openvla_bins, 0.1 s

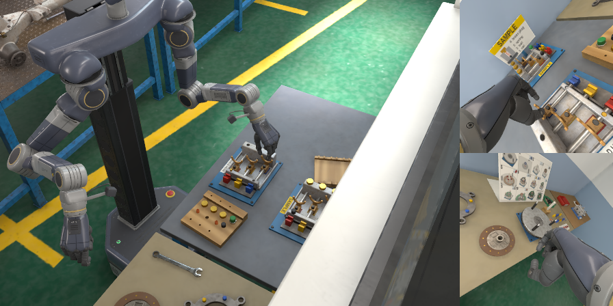R -396 289 1322, 2 70 71, 8 71 -70, 10, tips 18 29 106, 18 65 108, 6 43 74, -10 40 66, -21 39 59. L 126 6 1748, -1 71 71, -67 -53 52, 11, tips 15 -29 124, 15 -65 125, 7 -44 70, -10 -41 62, -21 -39 57. Base. Camera 1358, -2 -70 -71

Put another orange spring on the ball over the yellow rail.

128 128 128 128 128 128 28 128 128 128 128 128 128 128 128 128 128 128 128 128 128 128 118 140 118 129 135 135 30 128 128 128 128 128 128 128 128 128 128 128 128 128 128 128 128 128 128
